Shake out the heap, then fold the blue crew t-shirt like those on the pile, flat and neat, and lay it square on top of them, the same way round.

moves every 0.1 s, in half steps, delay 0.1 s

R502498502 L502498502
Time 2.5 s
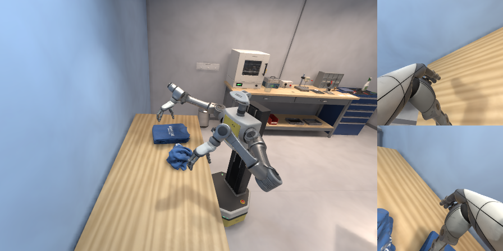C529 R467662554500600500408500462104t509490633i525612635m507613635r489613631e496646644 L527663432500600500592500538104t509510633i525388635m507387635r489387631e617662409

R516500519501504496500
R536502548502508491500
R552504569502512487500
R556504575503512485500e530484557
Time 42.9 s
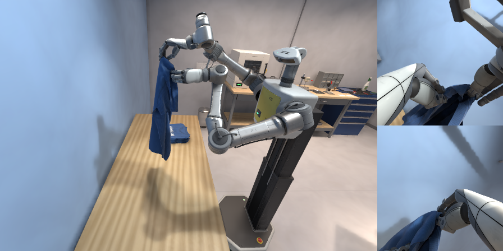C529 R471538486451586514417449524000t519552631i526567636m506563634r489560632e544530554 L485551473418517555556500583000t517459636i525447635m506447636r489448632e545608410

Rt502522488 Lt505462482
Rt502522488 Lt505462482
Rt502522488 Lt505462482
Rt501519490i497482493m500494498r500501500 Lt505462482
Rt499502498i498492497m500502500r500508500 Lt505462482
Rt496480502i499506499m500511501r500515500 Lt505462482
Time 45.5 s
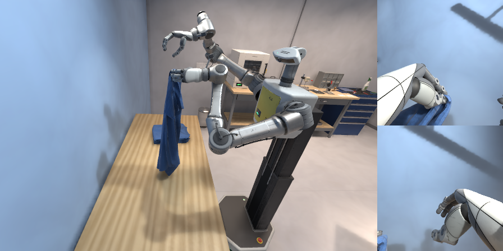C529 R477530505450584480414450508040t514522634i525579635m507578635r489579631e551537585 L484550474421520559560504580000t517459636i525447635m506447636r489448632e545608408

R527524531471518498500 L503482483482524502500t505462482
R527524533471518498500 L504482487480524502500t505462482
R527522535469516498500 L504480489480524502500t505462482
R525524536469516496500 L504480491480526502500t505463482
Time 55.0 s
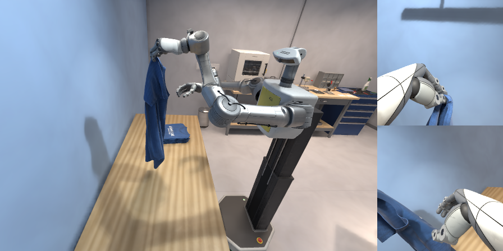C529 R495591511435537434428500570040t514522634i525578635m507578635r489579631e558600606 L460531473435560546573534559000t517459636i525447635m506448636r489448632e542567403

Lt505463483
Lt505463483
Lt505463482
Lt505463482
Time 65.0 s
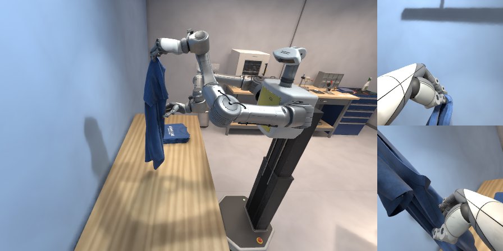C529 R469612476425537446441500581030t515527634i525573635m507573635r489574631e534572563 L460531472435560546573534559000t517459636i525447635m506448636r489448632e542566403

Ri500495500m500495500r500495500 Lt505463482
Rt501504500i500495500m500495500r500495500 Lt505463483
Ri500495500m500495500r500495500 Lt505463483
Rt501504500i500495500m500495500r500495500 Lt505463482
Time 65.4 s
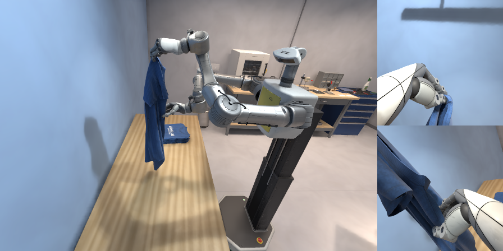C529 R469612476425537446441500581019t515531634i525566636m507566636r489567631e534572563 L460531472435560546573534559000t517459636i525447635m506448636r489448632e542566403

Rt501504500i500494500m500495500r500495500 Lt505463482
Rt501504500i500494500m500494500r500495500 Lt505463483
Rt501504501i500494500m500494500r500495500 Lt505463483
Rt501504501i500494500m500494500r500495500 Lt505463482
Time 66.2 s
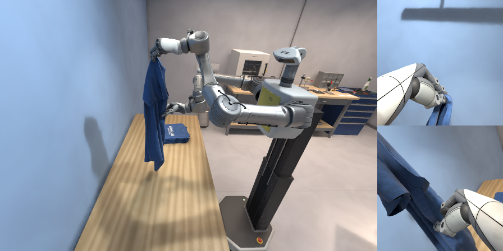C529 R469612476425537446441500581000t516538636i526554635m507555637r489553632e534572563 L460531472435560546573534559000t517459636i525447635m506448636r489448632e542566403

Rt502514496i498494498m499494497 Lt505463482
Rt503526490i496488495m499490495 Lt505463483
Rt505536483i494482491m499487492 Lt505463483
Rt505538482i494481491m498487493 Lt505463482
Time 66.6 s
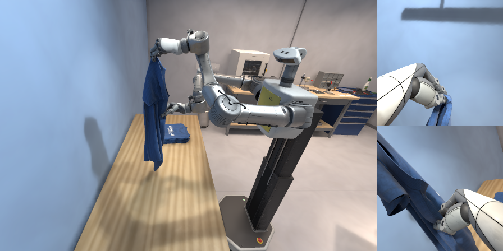C529 R469612476425537446441500581000t517541635i526553635m509554637r489551632e534572563 L460531472435560546573534559000t517459636i525447635m506448636r489448632e542566403

Rt505537483 Lt505463482
Rt505536483 Lt505463483
Rt504535483 Lt505463483
Rt504535483 Lt505463482
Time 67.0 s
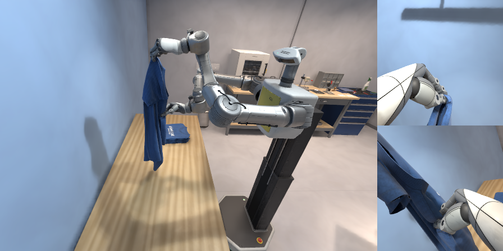C529 R469612476425537446441500581000t517542635i525555636m503551635r489549631e534572563 L460531472435560546573534559000t517459636i525447635m506448636r489448632e542566403

Rt504535483 Lt505463482
Rt504535483 Lt505463483
Rt504535483 Lt505463483
Rt504535483 Lt505463482
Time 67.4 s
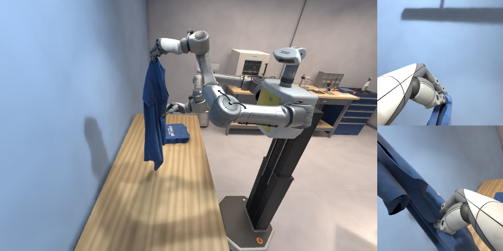C529 R469612476425537446441500581000t517542635i525555636m503551635r489549631e534572563 L460531472435560546573534559000t517459636i525447635m506448636r489448632e542566403

Rt504535483 Lt505463482
Rt504535483 Lt505463483
R503494505502498500500t504535483 L505498495t505463483
R502476520510490500500t504535483 L509500476496506501500t505463482
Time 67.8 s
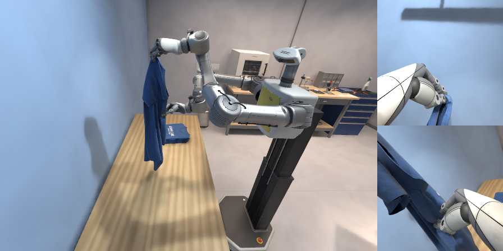C529 R469612476425537445441499581000t517542635i525555636m503551635r489549631e534572563 L460531472435560546573534559000t517459636i525447635m506448636r489448632e542567402

R503460536519480502500t504535483 L513500455492512502500t505463482
R504450542523476504500t504535483 L517500444492514500500t505463483
R505450544523476504500t504535483 L519500441492514500500t505463483
R502448542523476504500t504535483 L517502442492514500500t505463482
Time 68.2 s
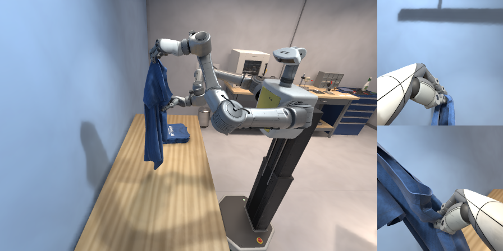C529 R469605483431543441431489572000t517542635i525555636m503551635r489549631e537565572 L463532463438563547577537551000t517459636i525447635m506448636r489448632e544568394

R503450544523476504500t504535483 L515502442492514502500t505463482
R501450545523476504500t504535483 L515502442492512502500t505463482
R503452544523474504500t504535483 L515502444492512500500t505463483
R503450544523474502500t504535483 L515500442492514500500t505463483e530500447
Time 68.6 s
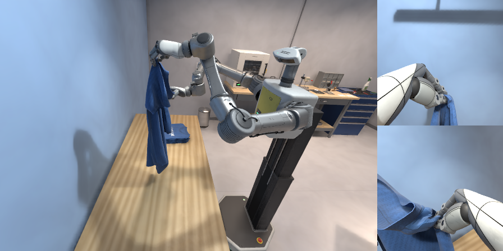C529 R469594493442553438419474553000t517543635i525555636m503551635r489549631e547552589 L466533450443566549582541540000t517459636i525447635m506448636r489448632e551572380

R503446538521476504500t504535483 L517502444492514500500t505463482
R505438524519478504500t504535483 L520508447492514502500t505463482
R507432507517480505500t504535483e529452513 L521514451495512503500t505463482
R508430498516482507500t504535483e525452505 L521518453495512503500t505463483
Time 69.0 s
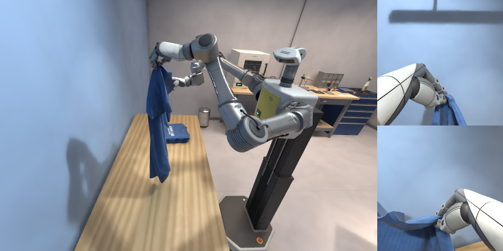C529 R470584498450560438414466538000t517543635i525555636m503551635r489549631e554545595 L469534441447568551585544531000t517459635i525447635m506448636r489448632e556572371

R508430498514482507500t504534483e525456503 L521518453495512503500t505463483
R508430498514482507500t504534483 L522518455495512503500t505463482
R508426500514482507500t504534483 L522516455494512501500t505463482
R508428500514480507500t504534483 L522516457494512501500t505463482
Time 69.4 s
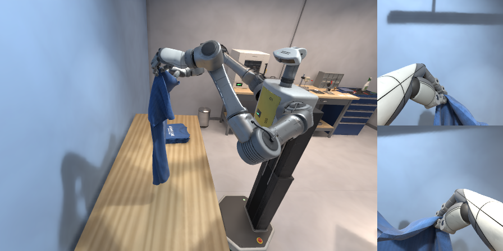C529 R471568497455564438412458521000t517543635i525555636m503551635r489549631e561533597 L473539430450569552586547521000t517459635i525447635m506447636r489448632e565577360

R508430500513480506500t504534483 L522516457495512503500t505463483
R508430500513482506500t504534483 L520518455495512503500t505463483
R508430498514482507500t504534483 L522518455495512503500t505463482
R510430498514482507500t504534483 L522518455494512501500t505463482
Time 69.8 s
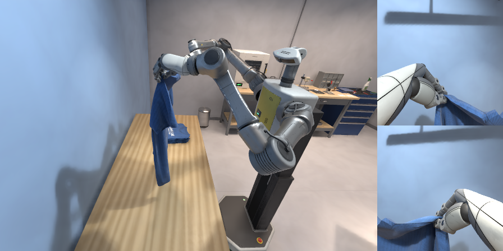C529 R472556497459568439412453506000t517543635i525555636m503551635r489549631e566526597 L476543421452570554586549513000t517459636i525447635m506447636r489448632e572579354

R510436498511482506500t504534483e512476489 L521514459496512501500t505463482
R506458501507488505500t504534483 L514506477t505463483
Rt504534483 L507502493498502500500t505463483
R503500504t504534483 Lt505463482
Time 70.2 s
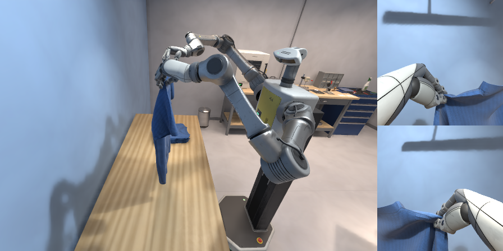C529 R473545496463571440414450494000t517543635i525555636m503551635r489549631e569521596 L480545414455571555586550506000t517459635i525447635m506447636r489448632e579581348

Rt504534483 Lt505463482
Rt504534483 Lt505463482
Rt504534483 Lt505463483
R508498500t504534483 L507496503t505463483
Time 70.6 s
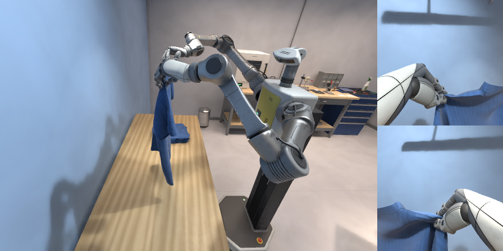C529 R473546497463571440414450494000t517543635i525555636m503551635r489549631e569521596 L479546415455571554586550506000t517459635i525447635m506447636r489448632e579581348

Rt504534483 L505496505t505463482
Rt504534483 Lt505463482
Rt504534483 Lt505463482
Rt504534483 Lt505463483
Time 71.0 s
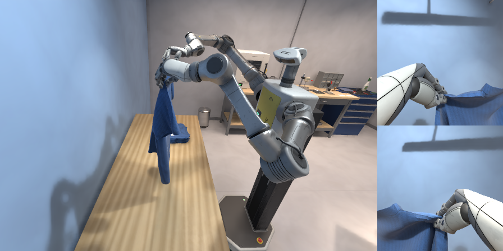C529 R473546497463571440414450494000t517543635i525555636m503551635r489549631e569521596 L479545415455571554586550506000t517459635i525447635m506448636r489448632e579581348

Rt504534483 Lt505463483
Rt504534483 L504498501t505463482
Rt504534483 Lt505463482
Rt504534483 Lt505463482
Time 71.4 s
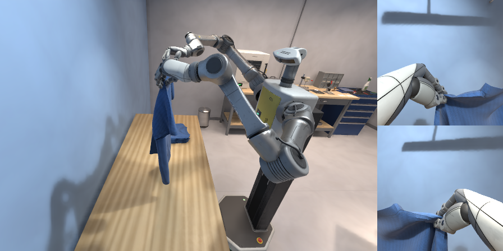C529 R473546497463571440414450494000t517543635i525555636m503551635r489549631e569521596 L479546415455571554586550506000t517459635i525447635m506448636r489448632e579581348

Rt504534483 Lt505463483
Rt504534483 Lt505463483
Rt504534483 Lt505463482
Rt504534483 Lt505463482
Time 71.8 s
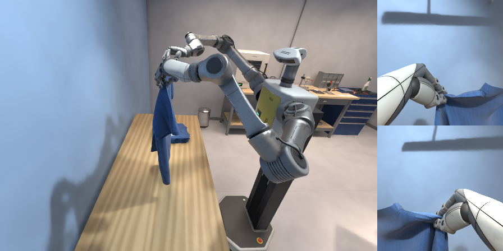C529 R473546497463571440414450494000t517543635i525555636m503551635r489549631e569521596 L479546415455571554586550506000t517459635i525447635m506447636r489448632e579581348

R513488504t504534483 L512486500t505463482
R531462510t504534483 L530460498t505463483
R539436513t504534483 L540434496t505463483
R531422510t504534483 L530422498t505463482
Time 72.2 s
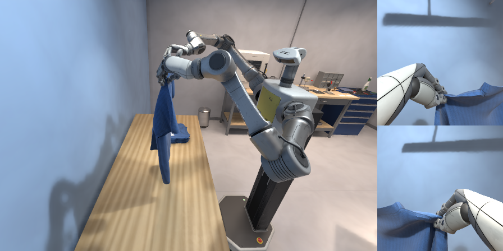C529 R477539498463571440414450494000t517543635i525555636m503551635r489549631e573520598 L483539414455571554586550506000t517459635i525447635m506447636r489448632e580577347

R509468504t504534483 L508468500t505463482
R482580500t504534483e478512490 L480580500t505463482
R463678497t504534483 L463678497t505463483
R491590496t504534483 L491590498t505463483
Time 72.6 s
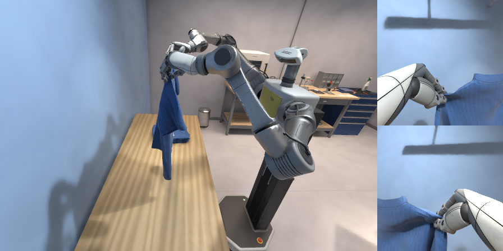C529 R476551499463571440414449494000t517543635i525555636m503551635r489549631e570522597 L482551414455571554586550506000t517459635i525447635m506448636r489448632e582584347

R543404500t504534483 L543404502t505463482
R563358508t504534483e546456505 L563358508t505463482
R524510509t504534483e516480497 L524508508t505463482e502510500
R470640502t504534483e445538478 L468638502t505463483e504588499
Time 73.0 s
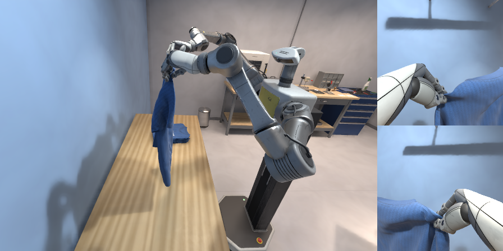C529 R481541499462570440414449495000t517543635i525555636m503551635r489549631e576517598 L488541415454571554586551506000t517459635i525447635m506447636r489448632e583578345

R476552494t504534483e476516491 L473552497t505463483e496528503
R516400497t504534483e534474508 L516402499t505463482e493432504
R533428504t504534483 L535432503t505463482
R524570508t504534483 L524570506t505463482
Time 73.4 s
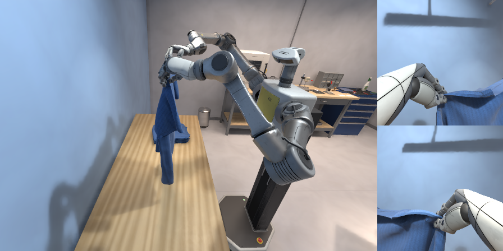C529 R479541498463571440414450494000t517543635i525555636m503551635r489549631e576516598 L485541414455571554587550506000t517459635i525447635m506447636r489449632e583577345

R519586504t504534483 L515584505t505463483
R522508500t504534483e504494501 L521508502t505463483
R535472501t504534483 L535472501t505463482
R545484503t504534483 L546484505t505463482
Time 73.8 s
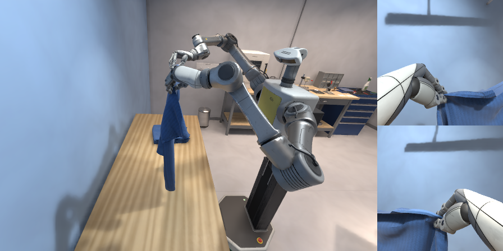C529 R484549499463571440414450494000t517543635i525555636m503551635r489549631e577517600 L490549415455571554586550506000t517459635i525447635m506447636r489449632e588582343

R540494504t504534483 L538494505t505463482
Rt504534483 L521494504t505463483
Rt504534483 Lt505463483
Rt504534483 Lt505463482
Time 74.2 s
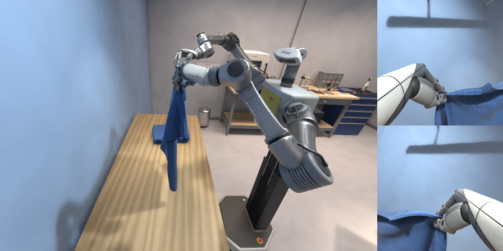C529 R489548499462571440414449494000t517543635i525555636m503551635r489549631e579517601 L495548415455571554586550506000t517459635i525447635m506447636r489449632e591581341

Rt504534483 Lt505463482
R502500502t504534483 Lt505463482
R507498503t504534483 Lt505463483
R507498503t504534483 L506494501t505463483
